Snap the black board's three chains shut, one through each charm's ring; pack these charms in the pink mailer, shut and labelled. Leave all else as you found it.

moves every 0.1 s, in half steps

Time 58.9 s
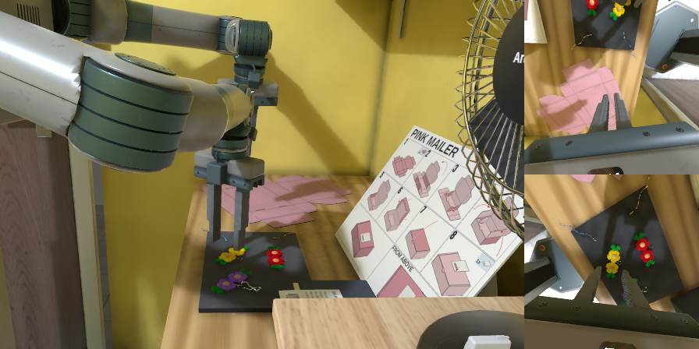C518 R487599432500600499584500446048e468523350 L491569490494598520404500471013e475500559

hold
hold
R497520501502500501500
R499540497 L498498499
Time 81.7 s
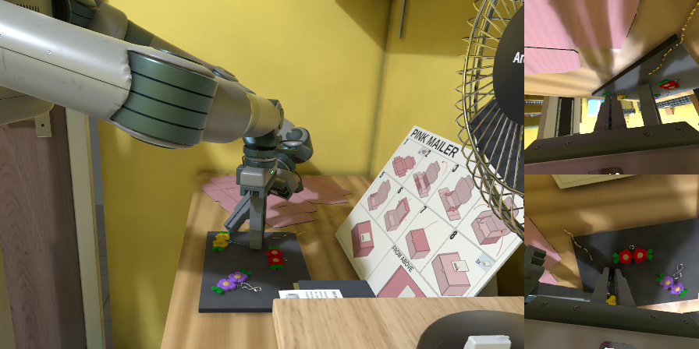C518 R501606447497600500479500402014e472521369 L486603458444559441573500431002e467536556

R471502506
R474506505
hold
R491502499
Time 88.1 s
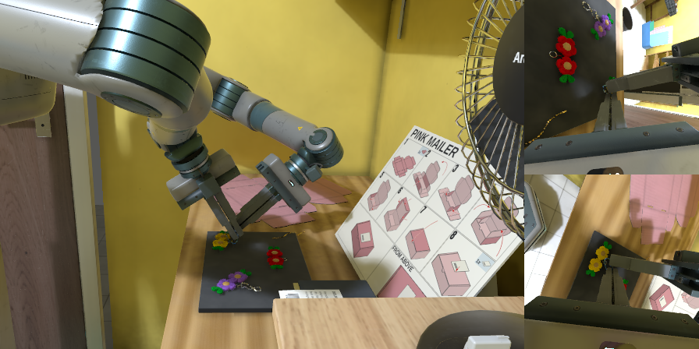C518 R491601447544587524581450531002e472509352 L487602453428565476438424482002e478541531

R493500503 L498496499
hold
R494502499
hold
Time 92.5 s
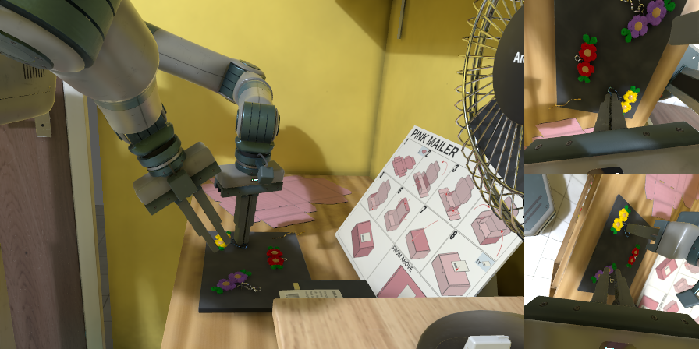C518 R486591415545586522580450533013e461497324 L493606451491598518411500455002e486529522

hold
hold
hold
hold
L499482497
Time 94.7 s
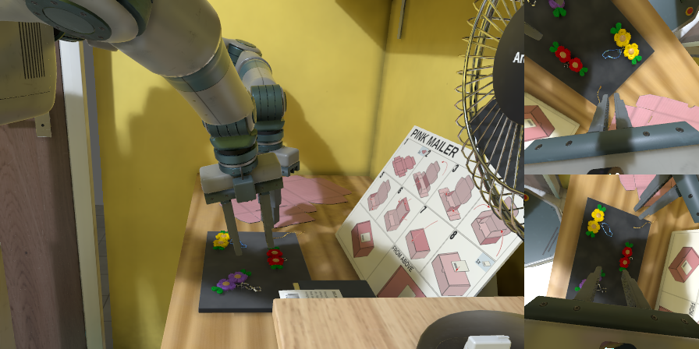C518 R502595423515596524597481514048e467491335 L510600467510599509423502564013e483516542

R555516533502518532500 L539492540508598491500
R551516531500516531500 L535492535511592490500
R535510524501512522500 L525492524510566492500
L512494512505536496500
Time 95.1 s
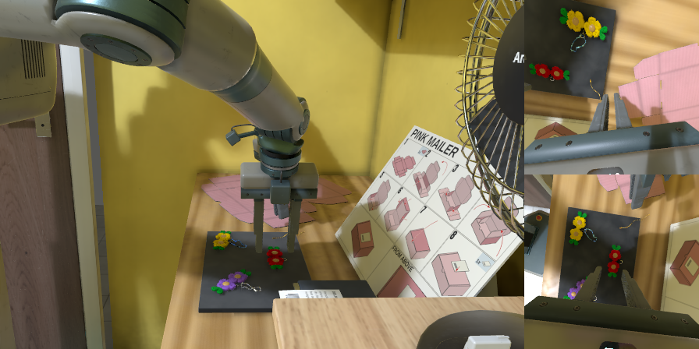C518 R511598428500597524600499505048e471497345 L516600473519598506465501594013e481512548

hold
L498496499
hold
hold
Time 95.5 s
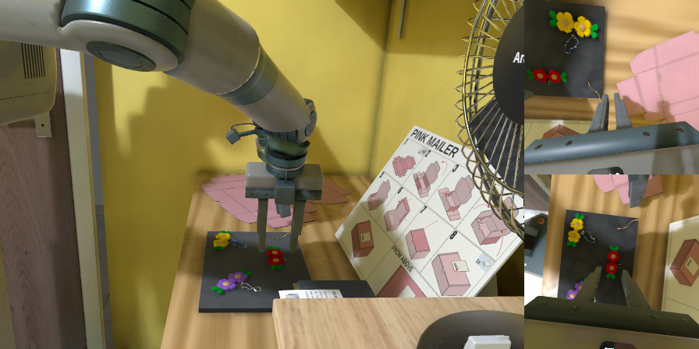C518 R511598428499597524600500504048e471498346 L517599474520598505471501596013e480511549

R498522503500500500500
R496542507
R495552509
R498544508
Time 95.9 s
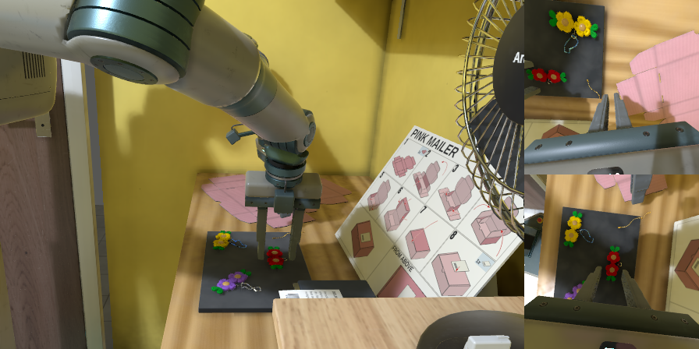C518 R511604429499597524600500504048e471502347 L517599474520598506470501596013e480511549

R497526505
R496512502
hold
hold
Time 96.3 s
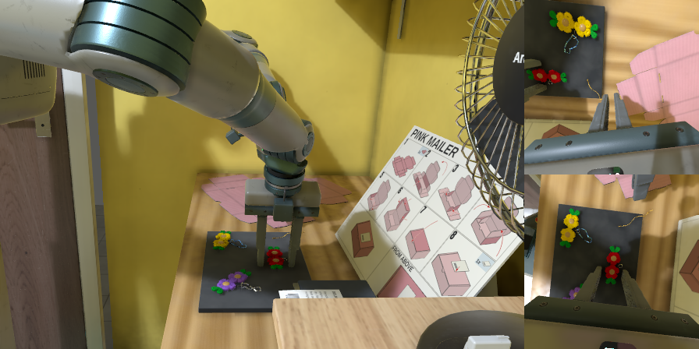C518 R511607430499597524600500504048e471504349 L517599474520598506470501596013e480511549

hold
hold
hold
R497502501500500500497
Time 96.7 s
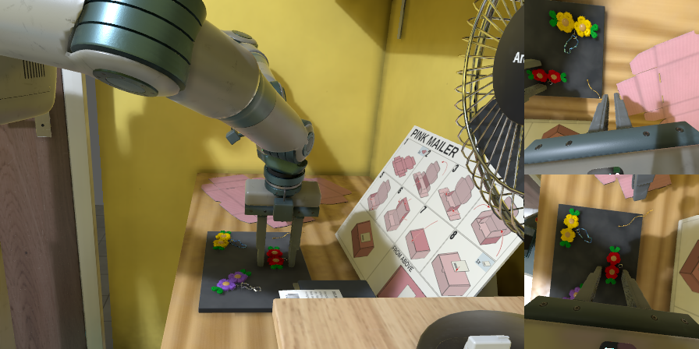C518 R511607430499597524600500504048e471504349 L517599474520598506470501596013e481511549

R497498501
hold
R497498501500500500497
hold
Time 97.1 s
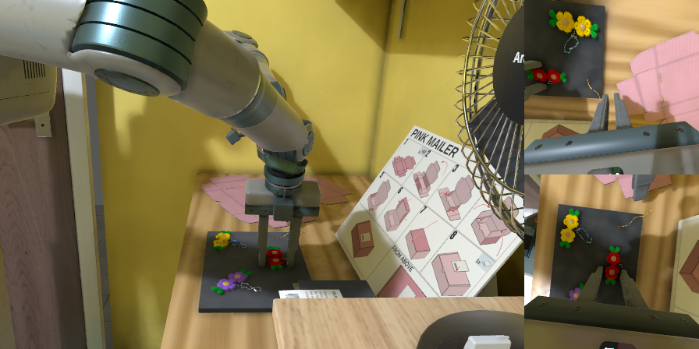C518 R511607430499597524600500504042e472504349 L517599474520598506470501596013e480511549

R497498498500500500497
hold
R497498498500500500497
hold
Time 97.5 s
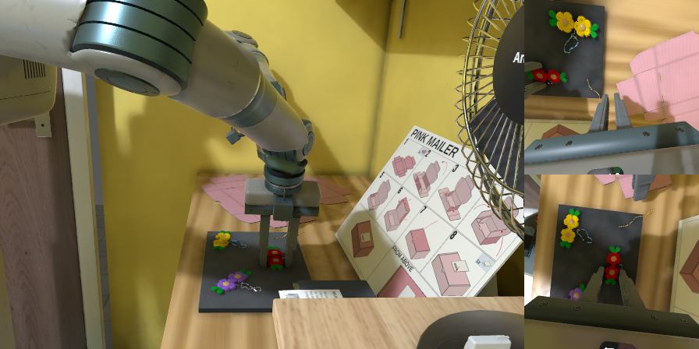C518 R511607430499597524600500504036e472504349 L517599474520598506470501596013e480511549

R498494499500500500497
R498478499e502488501
R498458496499502497497e502468497 L498498496
R490450485492510483500 L496498491
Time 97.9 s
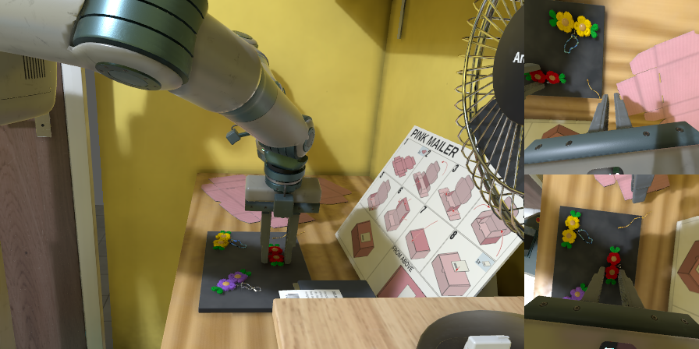C518 R511604430499597523600500504032e472501349 L517599474520598506470501596013e481511549

R481454470485520467500e498426485 L495500481
R473468460478526456500e497446486 L494502475
R470478456479530450500e496472491 L495502474
R470486456479530445497e501496503 L496504472500502500500e514500473
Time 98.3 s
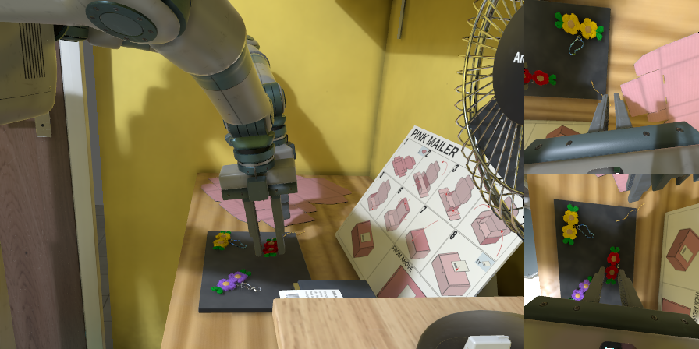C518 R508598425523597511597478492031e471491346 L516600470520598506470501596013e482512546

R473488456481532442496 L496504472e513500475
R476488462483532440509 L496502472e512500472
R477490465485532440497 L493504473499500502500
R482490472486530438496 L493504470
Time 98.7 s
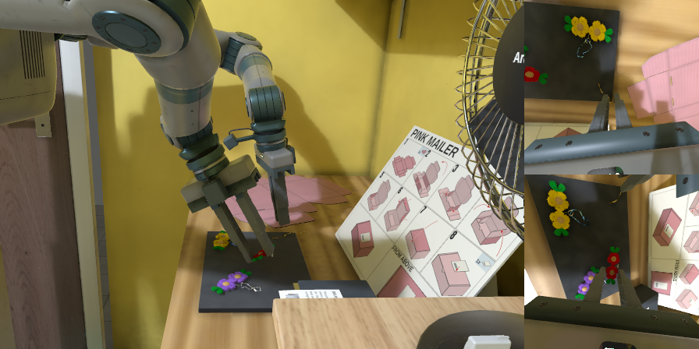C518 R504597417554584494582446480029e472495350 L516601466520598505471501596013e484512542

R485492479486530438509e515572591 L494502468502500501500
R489494484487528436497e512578603 L490504466503498499500
R492496486490526435500e505586604 L489506465
R495496490492518451500 L490506475501498498500
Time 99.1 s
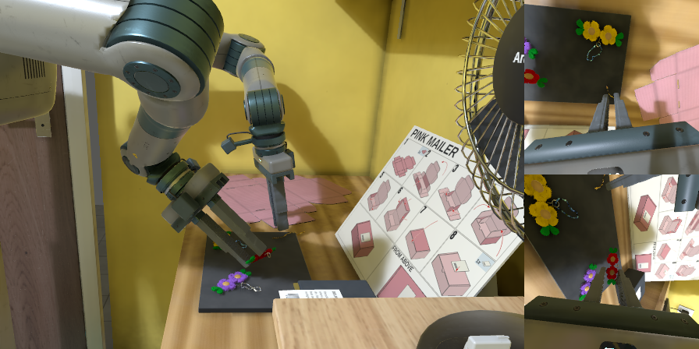C518 R502596415575563480558423474028e474507364 L515602461519598506471500596013e486513537

R494496494497510470496 L493502484501500498500
R498496496498504487509
R497500498499502497497
R497500498498502499496
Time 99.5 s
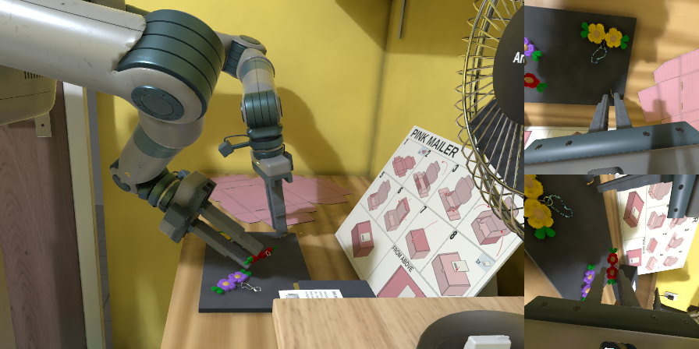C518 R501596414584549475542414472026e474513369 L514602459520598507470500595013e487514535

R498500499500500500509
R498498499500500500509
R498498499500500500509
hold
hold
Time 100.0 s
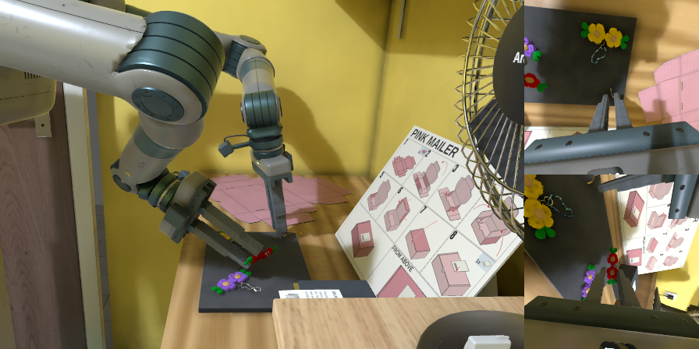C518 R501596414583549474542413472026e474513370 L514602459520598507470500595013e487514535

L496510500
R498498499500500500509 L496522500
L496528500
R498498499500500500509 L497524498
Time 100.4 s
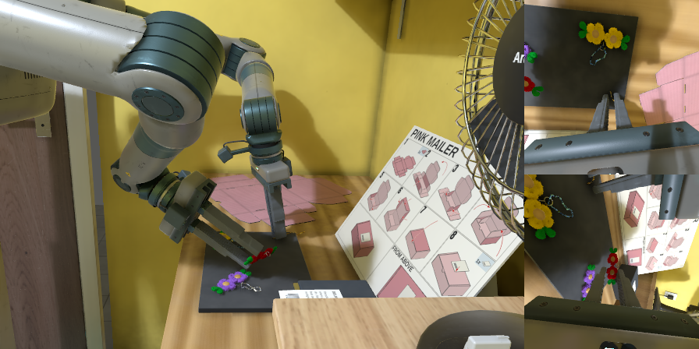C518 R501596414583549474542413473026e474513370 L514605459520598507470500595013e486516535

hold
L498504499
hold
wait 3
L498502499500500500487
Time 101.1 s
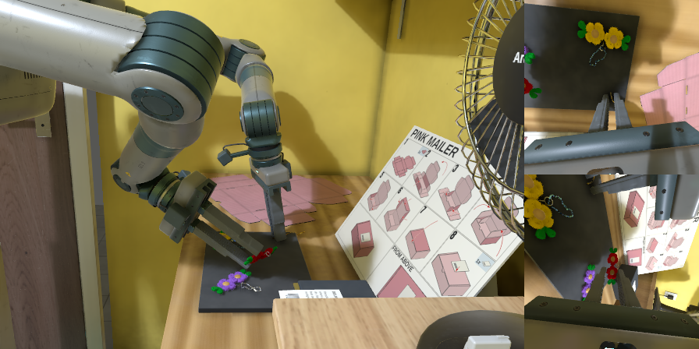C518 R501596414583549474542413473026e474513370 L514607459520598506470500595013e486517535

L498500499
hold
hold
hold
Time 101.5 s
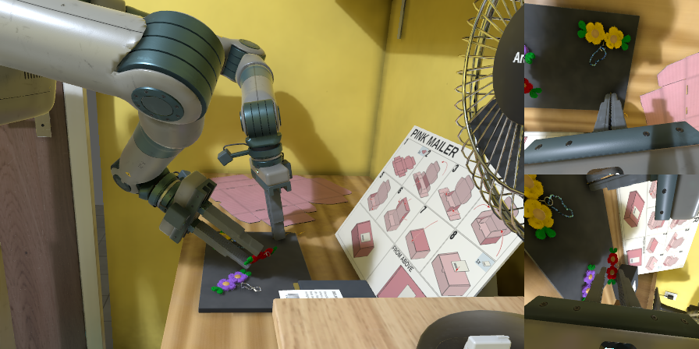C518 R501596414583549474542413473026e474513370 L514607459520598506470500596002e486517535

hold
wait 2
L498494499
L500482500
L509468508
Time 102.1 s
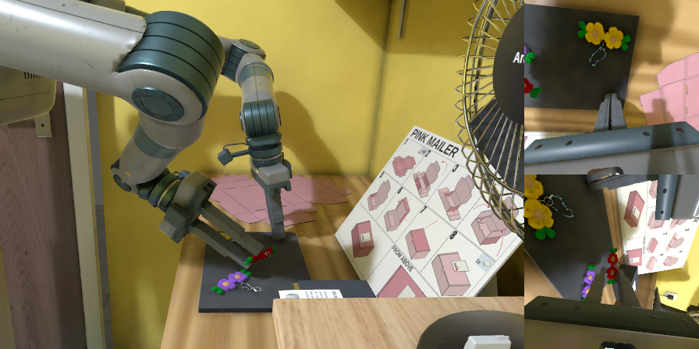C518 R501596414583549474542413473026e474513370 L514606459520598506470500596002e486516535

L525454517
R497498498 L536448526
L543448533
L545448534
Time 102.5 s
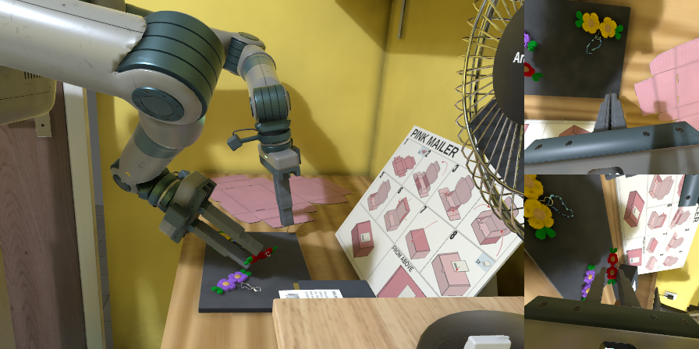C518 R501596414583549474542413473026e474513370 L519599463520598506470500596002e486511538

L546448533
L539442528
L528432519
L514424511
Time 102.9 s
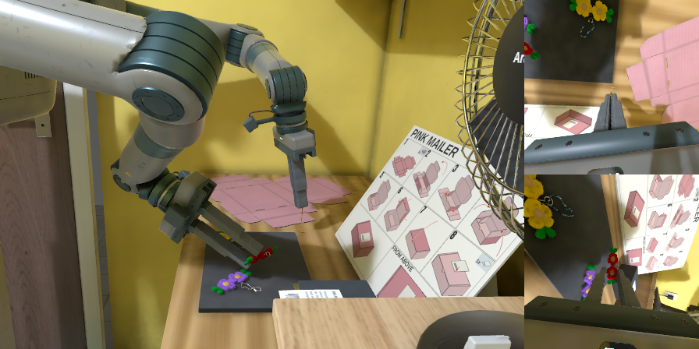C518 R501596414583549474542413473026e474513370 L526591468520598506470500596002e485506542

L507418504
R501494503501500503500 L499428490493486503500
R504490509499502509500 L494448471478460513500
R510484515500502512500 L491466453466436521500
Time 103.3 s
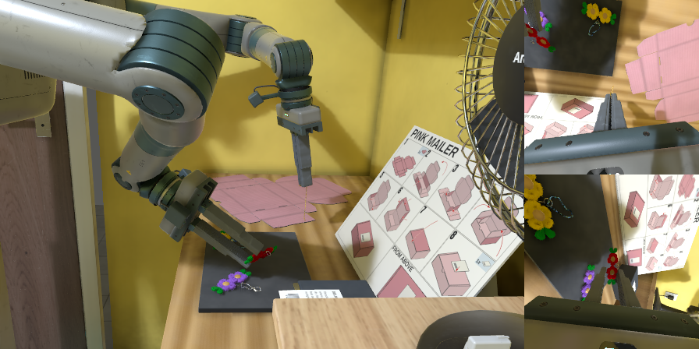C518 R502595414583550474543414473026e474512370 L527578467518598504463503593002e485500543

R510484518499502513500 L490478443460422527500
R510486518500502512500 L491480441461418533500e502516492
R508486517500502512500 L491480438464418536500
R510488515 L491478438466418540500
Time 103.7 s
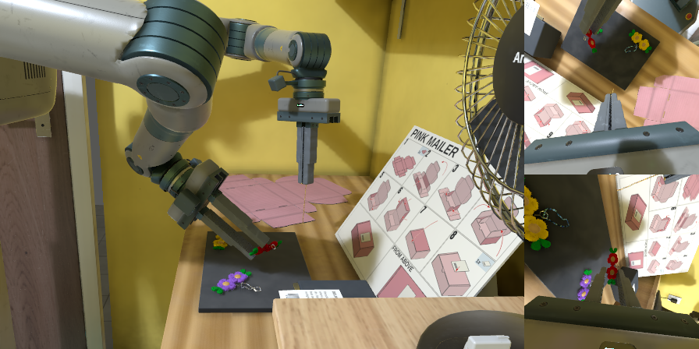C518 R504593417578556472549417472026e475508370 L526574458502599486424510564002e485503542

R508492514500500507500 L491480438470420542500
R506494513 L490482440474420547500
R506496513 L491480438478422552500
R504498512 L492480436480424556500
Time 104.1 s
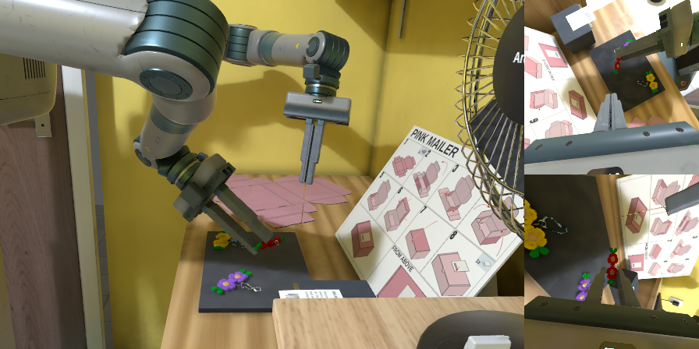C518 R505592420576558472552419472026e475507371 L525571447486594468403493522002e486507540

R504502509 L491480438483426560500
R505506508500498496500 L492480439488428563500
R506510509500498493500 L491480438490430566500
R510512506500498488500 L491480438493432569500
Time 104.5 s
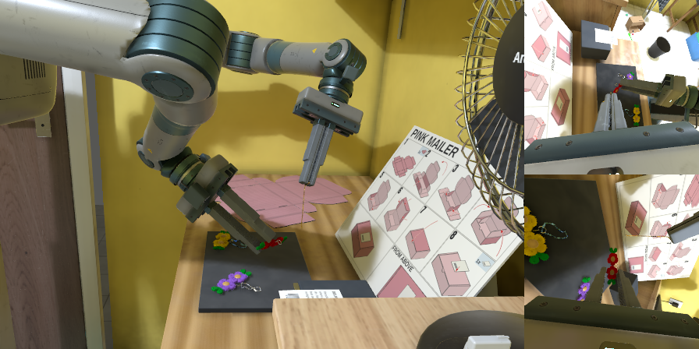C518 R506593422577558472551419473026e475508373 L524569439473584453408463487002e487512535

R516514505500498488500 L488482439496436572500
R524512503501498487500 L483482440498440573500
R532510501502498485500 L480484441500442577500
R531506500503498488500 L480490453503454565500
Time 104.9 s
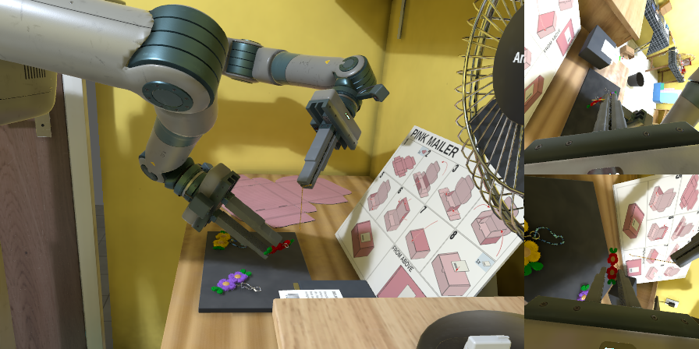C518 R511596423582551473545415473026e475511375 L521566427459566437448427456002e488517530

R520502498 L487496471501472540500
L492504486
R501498498 L494508494
L497506498499500502500
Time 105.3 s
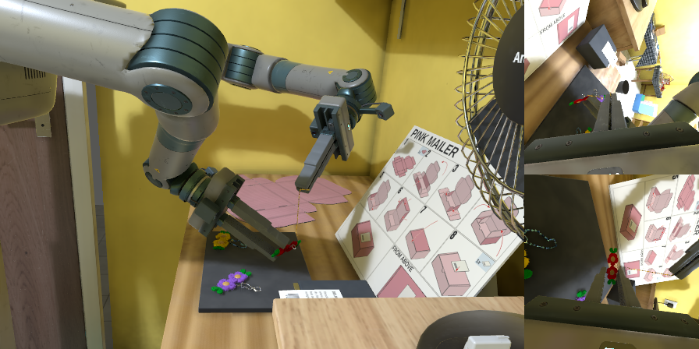C518 R513596423583549474542414473026e475512375 L520566424456559432467419451002e488520528

hold
hold
L497500498
hold
